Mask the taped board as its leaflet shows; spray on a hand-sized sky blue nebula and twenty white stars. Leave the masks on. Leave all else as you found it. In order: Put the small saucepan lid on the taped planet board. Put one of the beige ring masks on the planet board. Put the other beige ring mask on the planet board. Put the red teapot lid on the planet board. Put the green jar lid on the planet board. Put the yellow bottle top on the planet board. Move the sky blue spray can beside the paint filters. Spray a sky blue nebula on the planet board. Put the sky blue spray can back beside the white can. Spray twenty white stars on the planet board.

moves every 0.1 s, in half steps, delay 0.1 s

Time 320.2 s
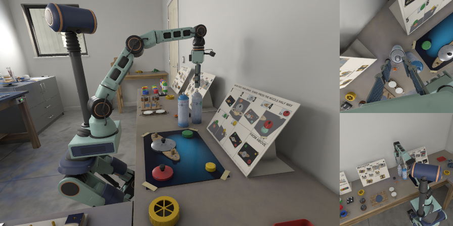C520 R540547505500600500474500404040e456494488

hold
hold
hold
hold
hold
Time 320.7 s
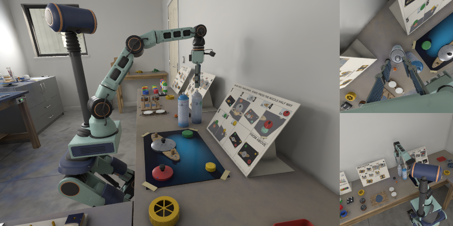C520 R540547505500600500474500404040e456494488

hold
hold
hold
hold
hold
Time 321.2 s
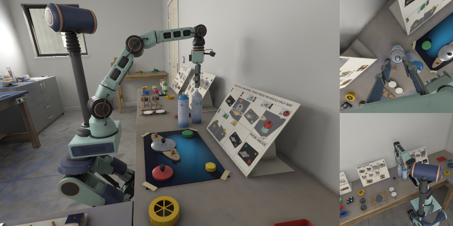C520 R540547505500600500474500404040e456494488

hold
hold
hold
hold
hold
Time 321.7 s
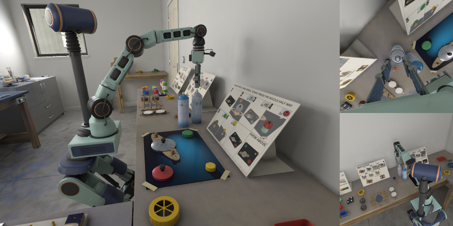C520 R540547505500600500474500404040e456494488

hold
hold
hold
hold
hold
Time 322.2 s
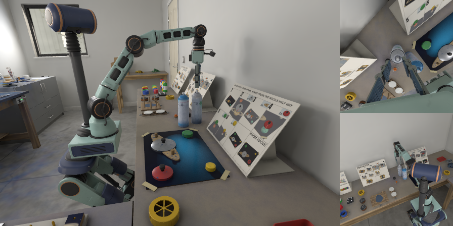C520 R540547505500600500474500404040e456494488

hold
hold
hold
hold
hold
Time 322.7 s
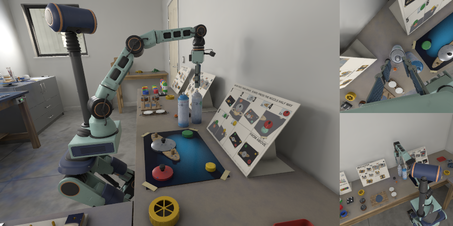C520 R540547505500600500474500404040e456494488

hold
hold
hold
hold
hold
